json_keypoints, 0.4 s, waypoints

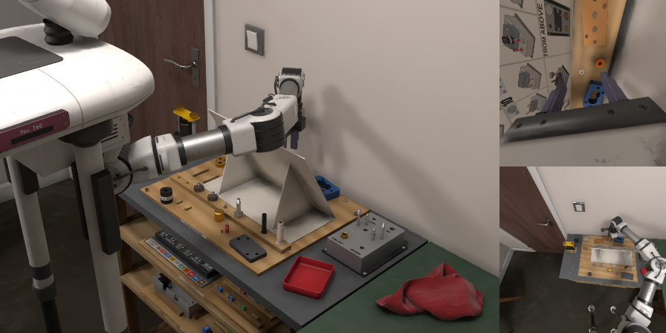R 863 8 128, -1 0 -100, 97 24 0, 64. Base. Camera -409 -1055 1018, 63 60 -50, 69 -72 0
{"arm": {"points": [863.4, 7.7, 247.9, 822.0, -2.2, 128.1, 903.6, 18.0, 127.7]}, "base": [0.0, 0.0, 0.000]}

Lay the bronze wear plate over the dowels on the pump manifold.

{"arm": {"points": [888.3, 101.9, 208.4, 846.3, 99.0, 88.5, 930.2, 105.5, 88.4]}, "base": [0.1, -0.1, 0.000]}
